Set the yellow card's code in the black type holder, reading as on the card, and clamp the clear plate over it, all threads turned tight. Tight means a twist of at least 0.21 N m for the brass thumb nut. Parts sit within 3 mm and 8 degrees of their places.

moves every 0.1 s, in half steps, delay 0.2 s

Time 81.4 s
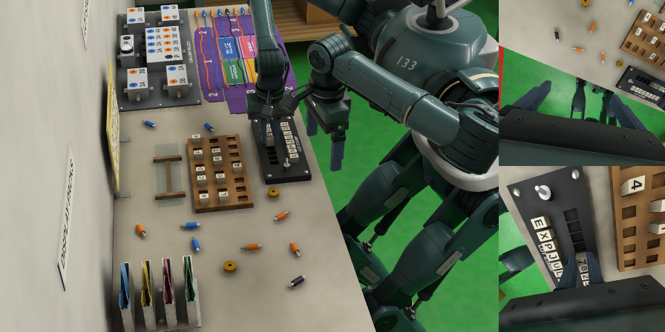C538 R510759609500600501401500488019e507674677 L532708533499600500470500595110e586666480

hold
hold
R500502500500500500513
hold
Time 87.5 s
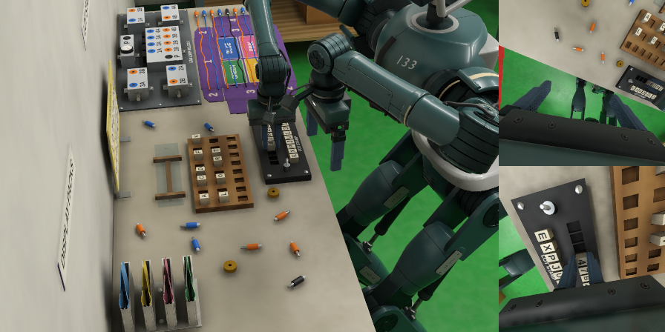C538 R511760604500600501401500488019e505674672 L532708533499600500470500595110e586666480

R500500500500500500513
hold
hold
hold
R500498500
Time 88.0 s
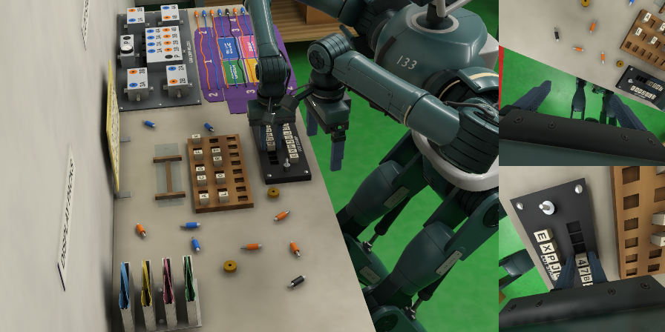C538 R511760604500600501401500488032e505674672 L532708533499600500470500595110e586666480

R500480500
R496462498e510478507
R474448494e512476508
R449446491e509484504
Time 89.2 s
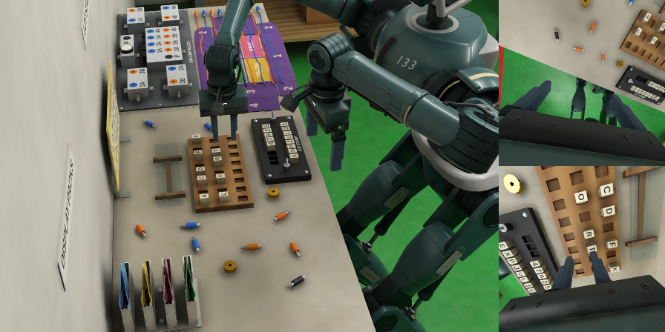C538 R480752598501600501401501488032e503677666 L532709533499600500470500595110e586666480

R500528500
R502516501
R500508500
hold
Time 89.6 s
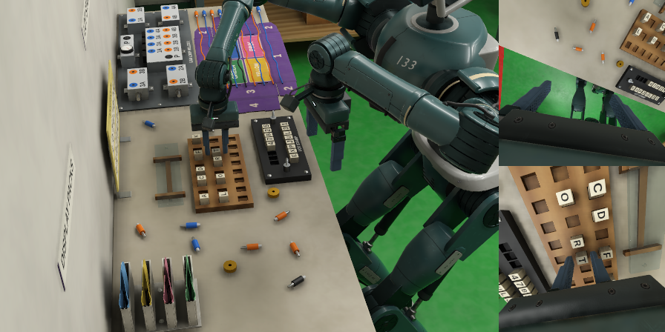C538 R477759598500600501401500488032e502680665 L532708533499600500470500595110e586666480

hold
hold
R500500500500500500468
hold
hold
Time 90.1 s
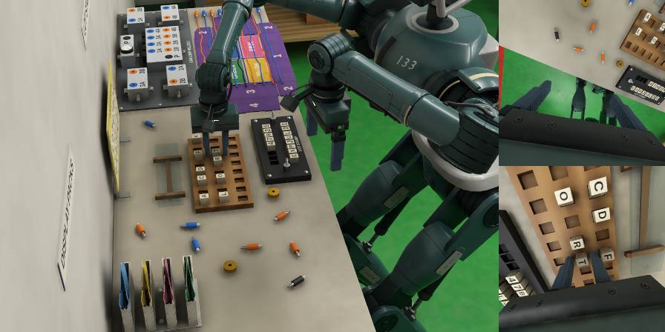C538 R477760598500600501401500488032e502681664 L532708533499600500470500595110e586666480

hold
hold
hold
R500488500
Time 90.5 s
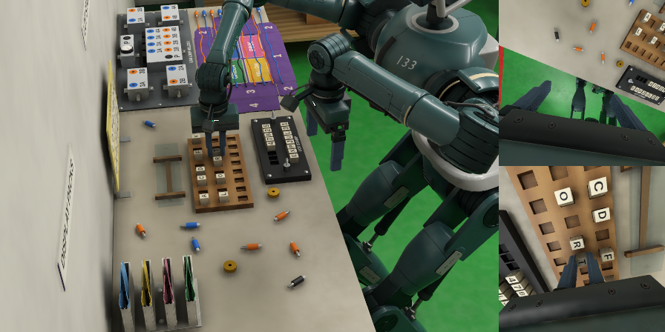C538 R477760598500600501401500488019e502681664 L532708533499600500470500595110e586666480

R500470500
R511450501
R527432500
R553436501
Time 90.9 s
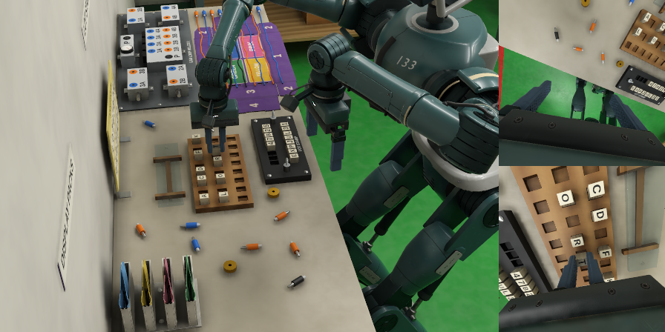C538 R478754598500600501401500488019e503678666 L532708533499600500470500595110e586666480

R586464502e517462519
R604488502e516468517
R610498502e514474509
R598514503
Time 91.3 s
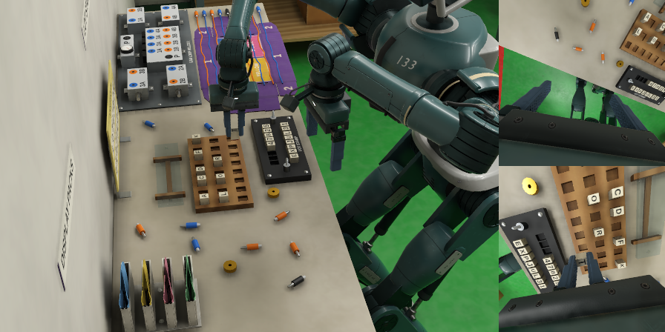C538 R495745598499600501401500488019e506670670 L532708533499600500470500595110e586666480

R572536502
R542548500
R518546500
R504534500
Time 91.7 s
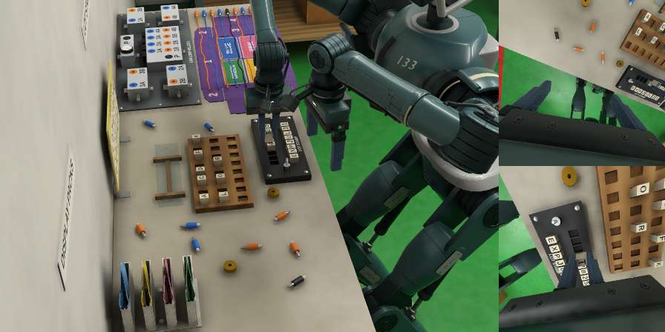C538 R511751599500600501401500488019e506669669 L532708533499600500470500595110e586666480

R500522500
R498510499
R500504500
R500502500
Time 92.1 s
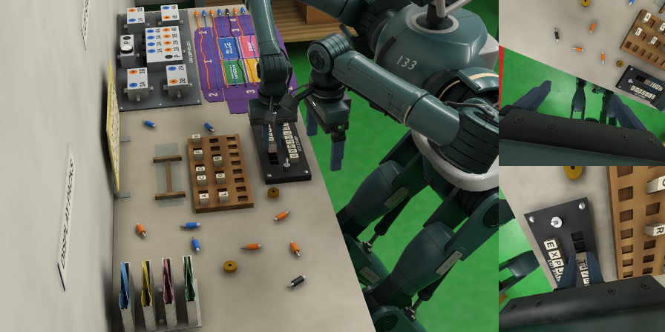C538 R511757599500600501401500488019e505672668 L532708533499600500470500595110e586666480

hold
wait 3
R500504500
R500508500
R500510500
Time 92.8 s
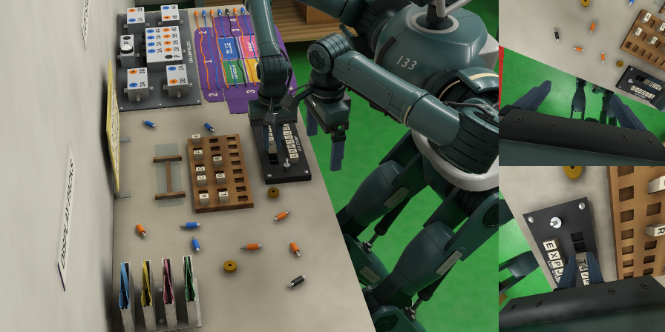C538 R511757599500600501401500488019e505672668 L532708533499600500470500595110e586666480

R500510500
R500512500
R500510500
hold
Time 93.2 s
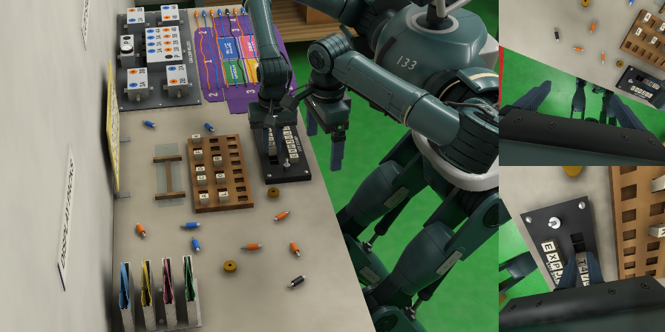C538 R511759599500600501401500488019e504674667 L532708533499600500470500595110e586666480

hold
R500500500500500500513
hold
hold
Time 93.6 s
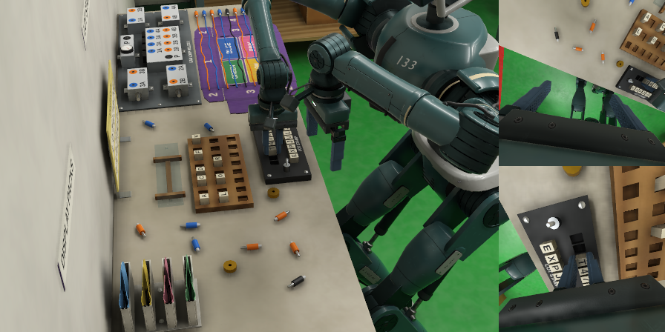C538 R511760599500600501401500488019e504674667 L532708533499600500470500595110e586666480

hold
R500498500
R500482500
R498464499
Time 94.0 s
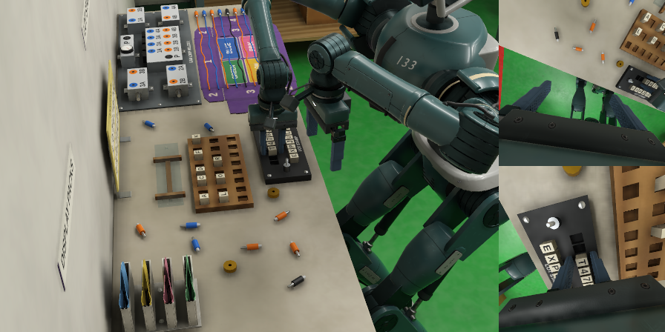C538 R511760599500600501401500488032e504674667 L532708533499600500470500595110e586666480

R485450486e509476500
R467446473e507476486
R449464458
R438488450
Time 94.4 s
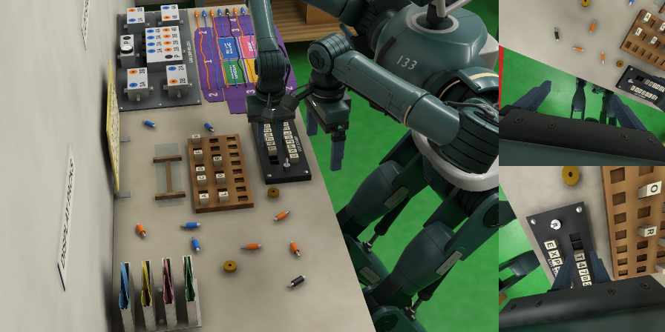C538 R508750596500600501401500488032e506669667 L532708533499600500470500595110e586666480

R432500447
R433500445
R433500445
R433504445
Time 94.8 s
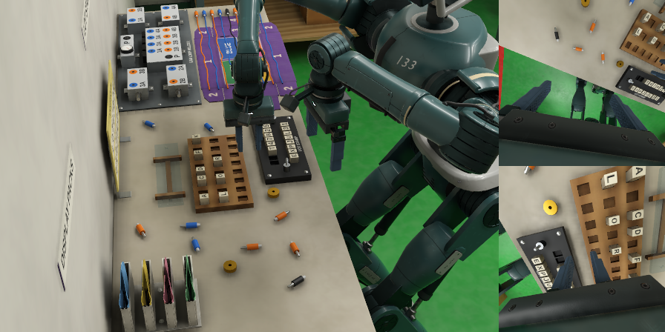C538 R494748585501600501401501488032e503673656 L532708533499600500470500595110e586666480

R442522454
R455542465
R474548481
R490542493
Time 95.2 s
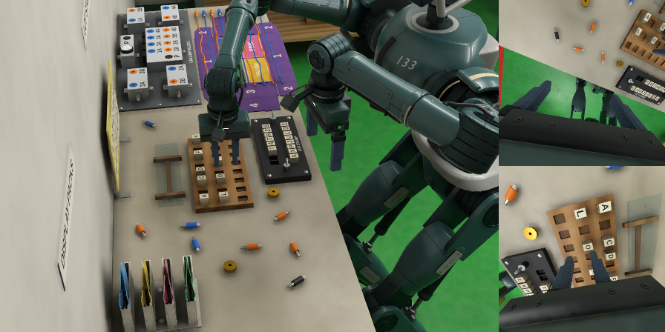C538 R482753574501600501401501488032e502680644 L532708533499600500470500595110e586666480

R498528499e500506496
R502516501
R500506500
hold
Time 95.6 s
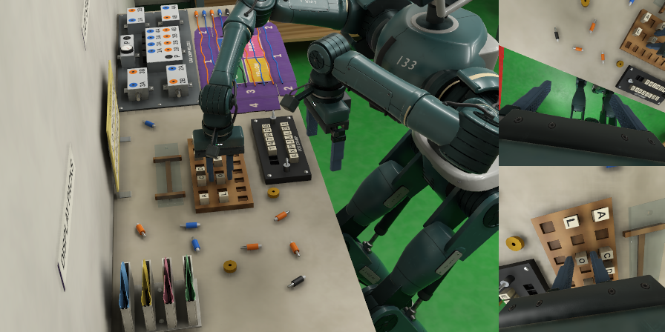C538 R481760573500600501401500488032e502683642 L532709533499600500470500595110e586666480

hold
hold
R502500501500500500468
hold
R500500500
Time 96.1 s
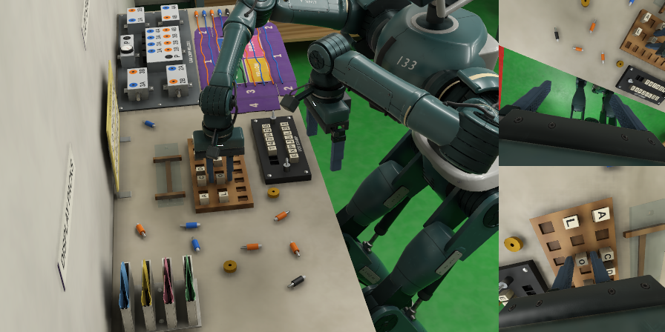C538 R481760574500600501401500488025e502683642 L532708533499600500470500595110e586666480

hold
hold
hold
R500492500
R500474500
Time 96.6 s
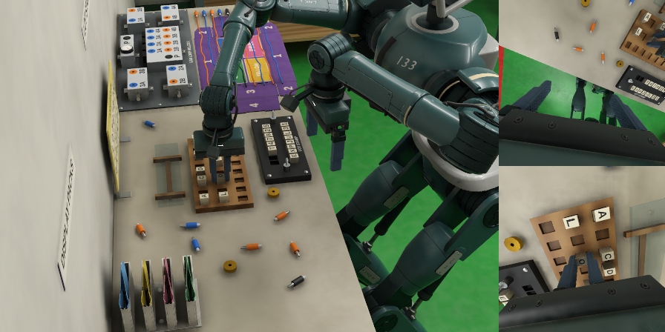C538 R481760574500600501401500488019e502683642 L532708533499600500470500595110e586666480

R505452503
R517434511
R533436523
R554460535
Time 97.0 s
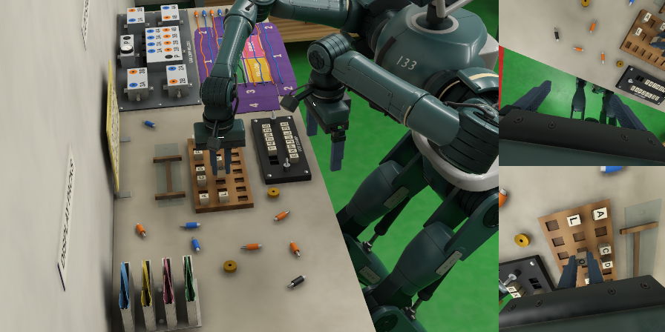C538 R482751575500600501401500488019e503678644 L532708533499600500470500595110e586666480

R568484544
R572494548
R574498549e511474550
R575502547e512476544
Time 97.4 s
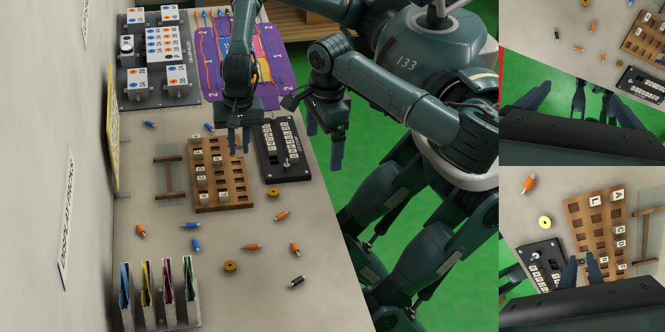C538 R498745585500600501401500488019e504671656 L532708533499600500470500595110e586666480

R568514544501500498500
R554534535
R538548523
R517546511
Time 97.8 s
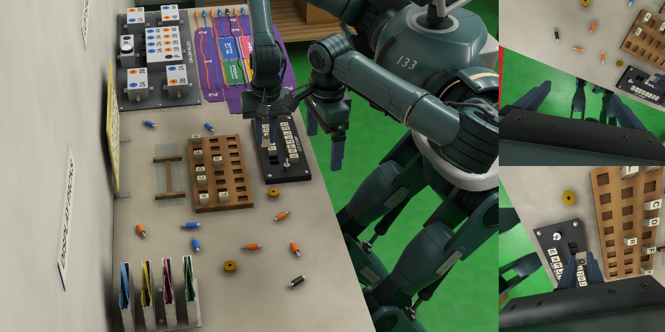C538 R510748593500600501401500488019e506668664 L532708533499600500470500595110e586666480

R504536502
R498522499
R500512500
hold
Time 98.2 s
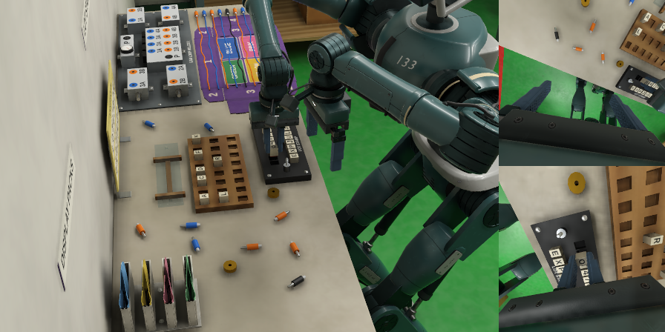C538 R512756595500600501401501488019e504672663 L532708533499600500470500595110e586666480

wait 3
R499502502
R499506502
R500510500
R500510500
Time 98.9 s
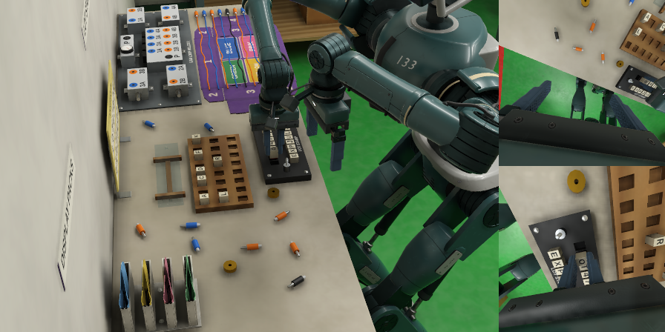C538 R512757595500600501401500488019e504672663 L532708533499600500470500595110e586666480

R500510500
R500512500
hold
R500504500
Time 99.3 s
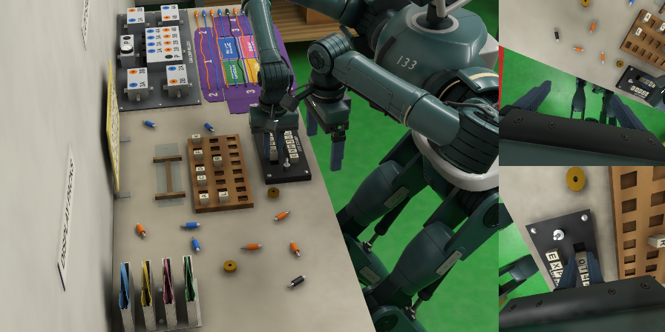C538 R512759595500600501401500488019e504673662 L532708533499600500470500595110e586666480

hold
hold
R500502500500500500513
hold
hold
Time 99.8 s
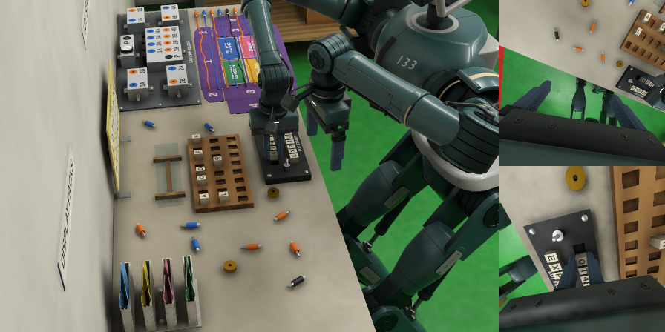C538 R512760595500600501401500488023e503674662 L532708533499600500470500595110e586666480

hold
R500492500
R500476500
R495458493e510476503
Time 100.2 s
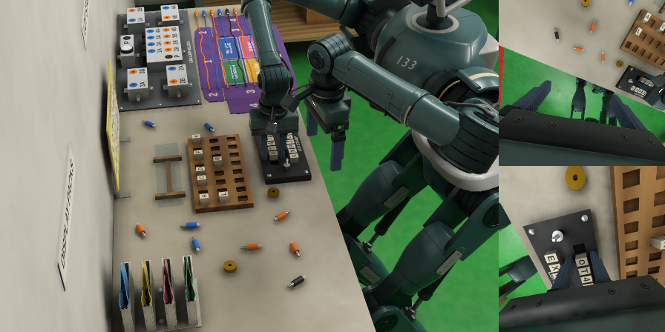C538 R512760595500600501401500488032e504673662 L532708533499600500470500595110e586666480

R481448475
R464450456
R447470434
R438492421
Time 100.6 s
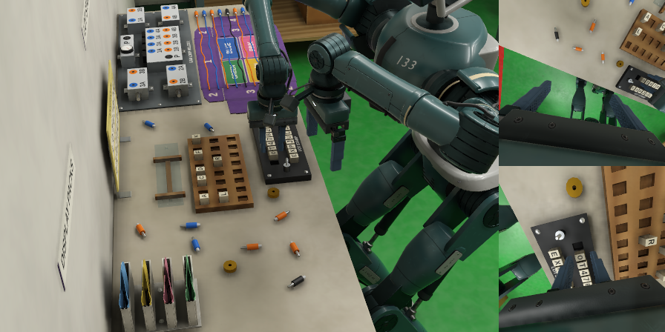C538 R509751591500600501401500488032e505669660 L532708533499600500470500595110e586666480

R434502417
R432502416
R432500416
R438508421
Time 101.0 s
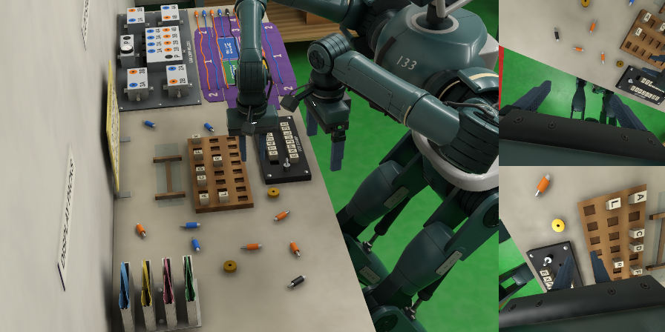C538 R494749572501600501401501488032e504675643 L532708533499600500470500595110e586666480

R450528438
R465546458
R480548481
R494540495
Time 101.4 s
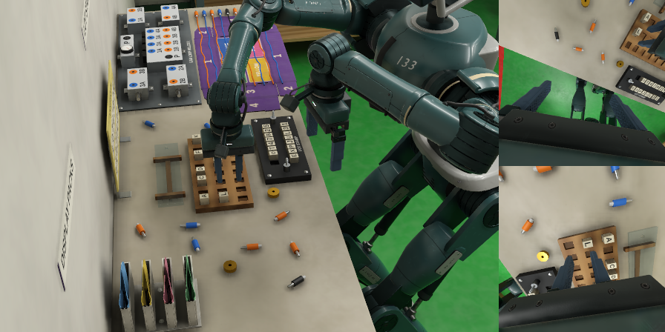C538 R484752559501600501401501488032e505684628 L532708533499600500470500595110e586666480

R500526500
R500514500
hold
R499502502
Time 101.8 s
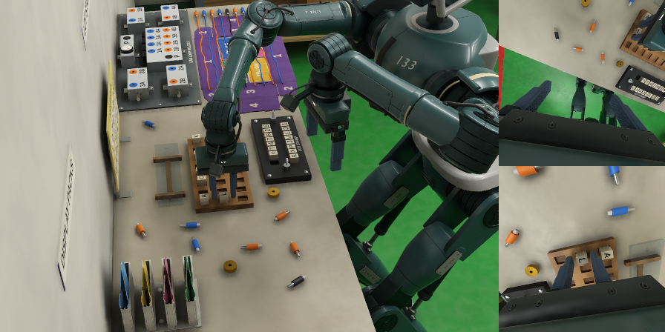C538 R483760557500600501401501488032e505687626 L532708533499600500470500595110e586666480

hold
hold
R500500500500500500468
hold
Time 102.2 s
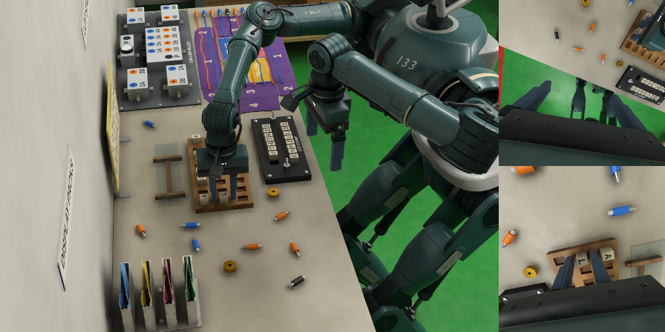C538 R483760557500600501401500488032e505687627 L532708533499600500470500595110e586666480

hold
hold
hold
R500486500
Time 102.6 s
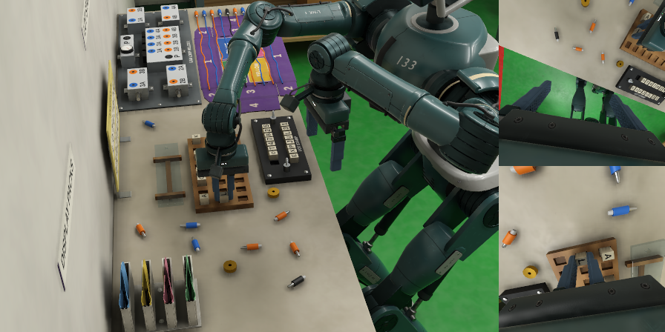C538 R483760557500600501401500488019e505687627 L532708533499600500470500595110e586666480

R500466500e504476500
R509444509
R521430521
R540442542
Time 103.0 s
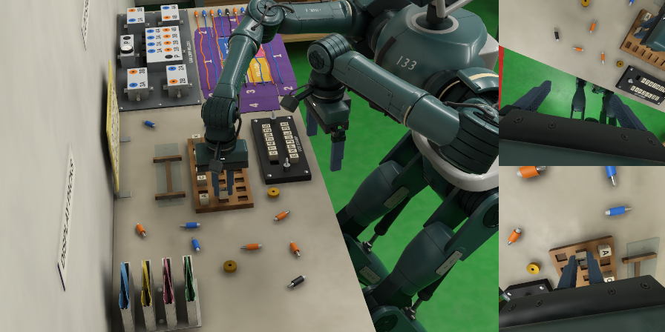C538 R483753558500600501401500488019e505683628 L532709532499600500470500595110e586666480

R559468562
R571490574
R573498578
R573502578e504470573
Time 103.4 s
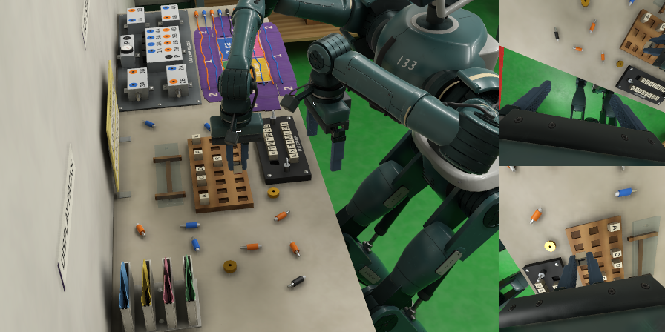C538 R497745572500600500401500488019e504673643 L532708533499600500470500595110e586666480

R571502577e509472569
R562518566
R543542548
R524552527
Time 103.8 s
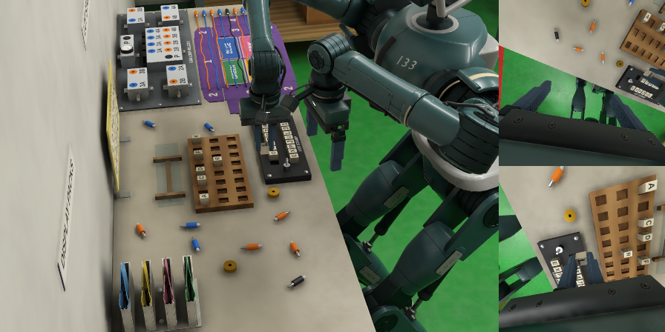C538 R509746586499600500401500488019e506668657 L532708533499600500470500595110e586666480

R511546510
R502532501
R500518500
R499508502
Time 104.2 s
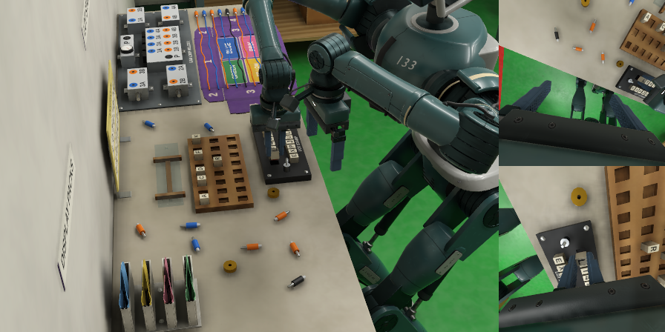C538 R513756590500600501401500488019e504671658 L532708533499600500470500595110e586666480

R500504500
hold
hold
hold
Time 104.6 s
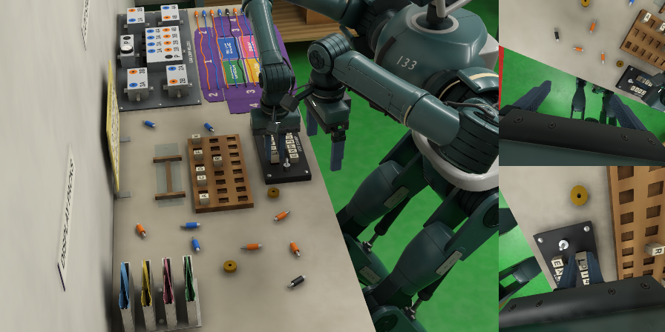C538 R513757590500600501401500488019e504672658 L532708533499600500470500595110e586666480

hold
R500502500
R500504500
R500508500
R500510500
R500512500
R500512500
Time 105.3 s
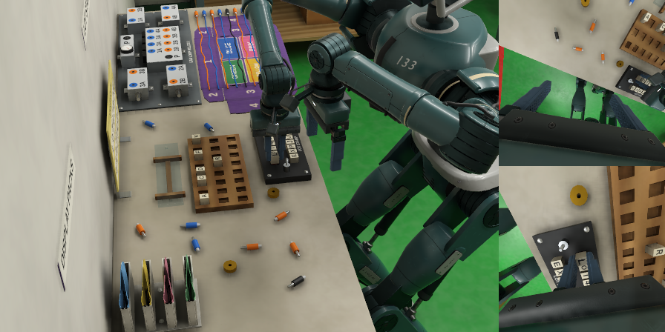C538 R513758590500600501401500488019e504673658 L532708533499600500470500595110e586666480

R500508500
hold
hold
R500500500500500500529
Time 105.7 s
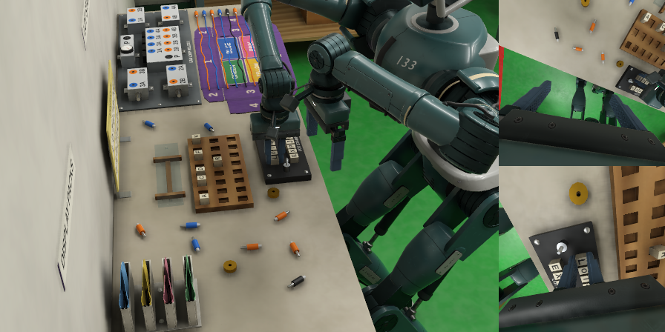C538 R512760590500600501401500488019e503674657 L532708533499600500470500595110e586666480

hold
hold
hold
hold
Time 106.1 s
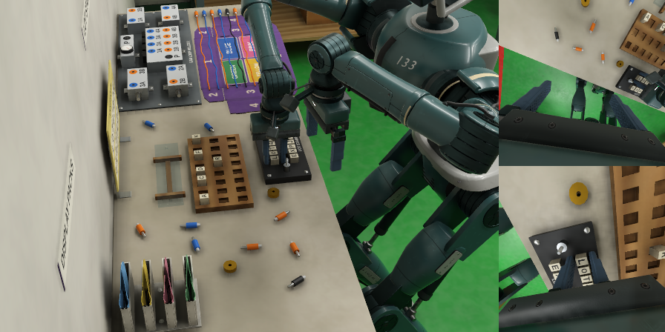C538 R512760590500600501401500488037e503674657 L532708533499600500470500595110e586666480

hold
R500496500
R500478500
R494460499
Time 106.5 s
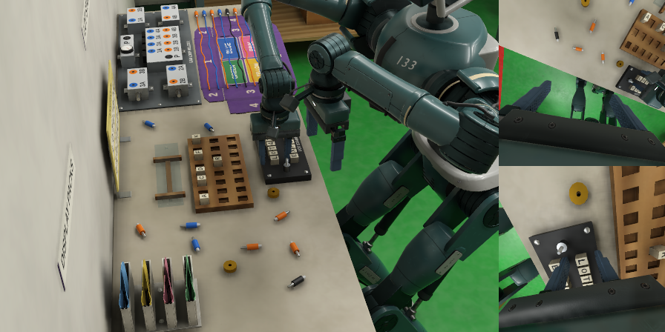C538 R512760590500600501401500488048e503673657 L532708533499600500470500595110e586666480

R473446496e510476512
R447446494e508480511
R419464492
R401486489
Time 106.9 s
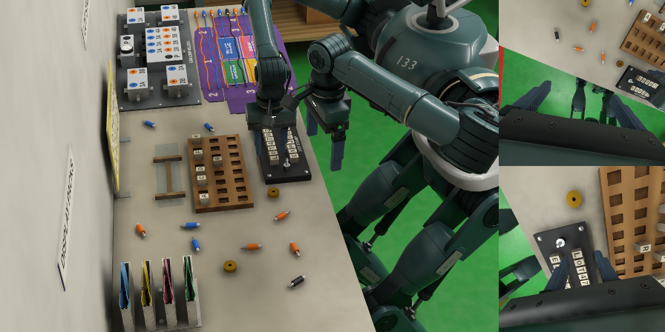C538 R507749589500600501401500488048e505669660 L532708533499600500470500595110e586666480

R394496489
R394496489
R394496489
R393496488
